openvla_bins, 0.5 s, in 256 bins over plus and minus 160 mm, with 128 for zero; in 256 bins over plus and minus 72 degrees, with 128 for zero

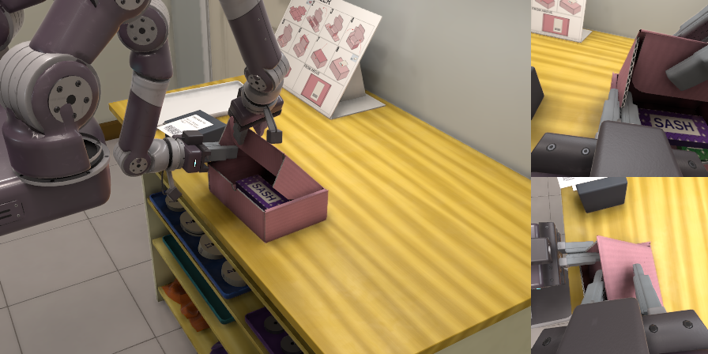R -35 -93 1303, -17 44 88, 84 -40 36, 37. L -77 -58 1367, 84 -8 53, 51 44 -74, 6. Base. Camera 737, -1 -86 -51

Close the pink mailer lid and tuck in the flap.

128 128 128 128 128 128 99 128 128 128 128 128 128 46 128 128 128
